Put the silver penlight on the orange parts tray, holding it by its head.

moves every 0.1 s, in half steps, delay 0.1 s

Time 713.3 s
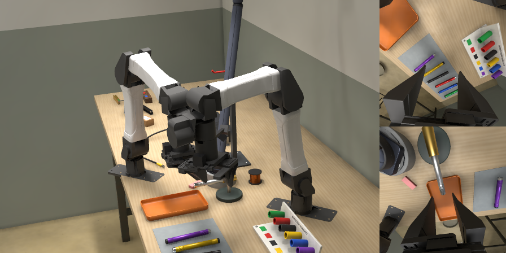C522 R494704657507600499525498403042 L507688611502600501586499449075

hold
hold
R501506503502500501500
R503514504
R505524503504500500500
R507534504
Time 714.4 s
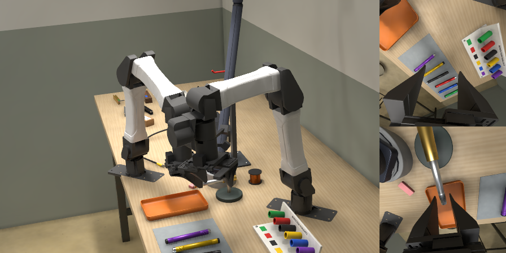C522 R495711657507600502525500403030 L507688611502600501586499449075

hold
R504504502501500498470
hold
R503504504
hold
hold
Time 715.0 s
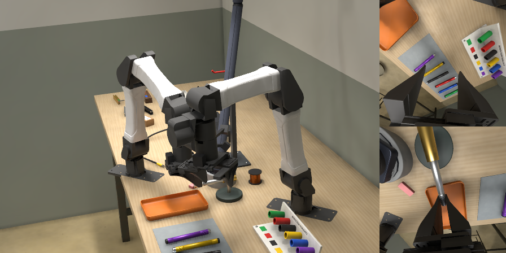C522 R495711657507600502525500403013 L507688611502600501586499449075

hold
R492500498
R480498494
R466498491498498499500
R455496490498500499500
R451496490
R450496488
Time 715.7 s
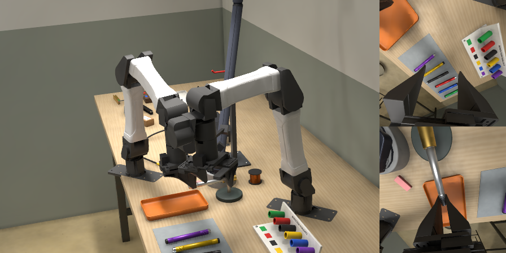C522 R489711655507600502525500403013 L507688611502600501586499449075

R445498485500498500500
R439504482
R435514478499498502500
R436524476499498502500
R442526477499498502500
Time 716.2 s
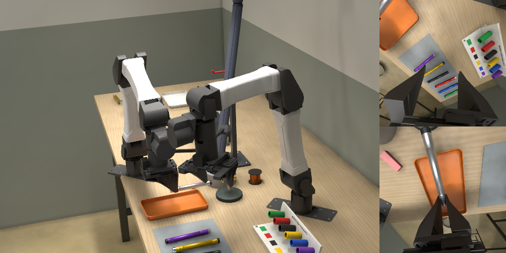C522 R475713651506600501526500403013 L507688611502600501586499449075

R453526482
R467518490500498500500
R480512494
R490506497
hold
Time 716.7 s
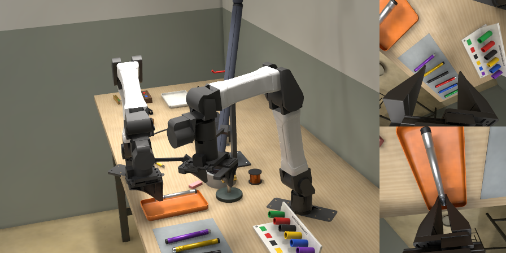C522 R465717647505600501527499404013 L507688611502600501586499449075

hold
R500512500499500502500
R502522501498500504500
R499532502498502504500
R501536503
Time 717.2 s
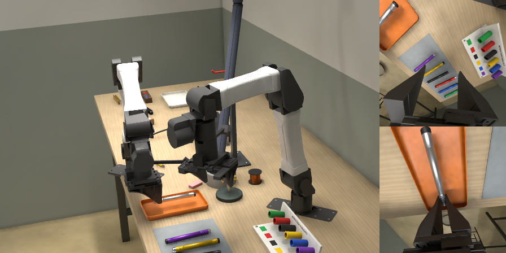C522 R464720647504600500527499404013 L507688611502600501586499449075

R501528503499500502500
R502516501
hold
hold
R500504500500500500511
R500504500500500500521
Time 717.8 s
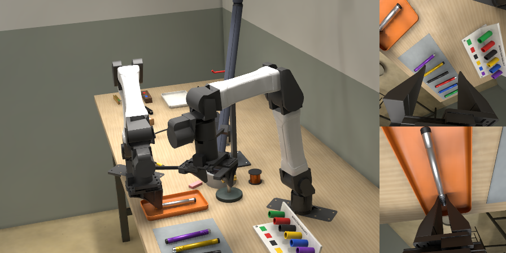C522 R464724647503600499527499404013 L507688611502600501586499449075

R503504499
R503500499
R499474497497500501500
R500444496
R502412492
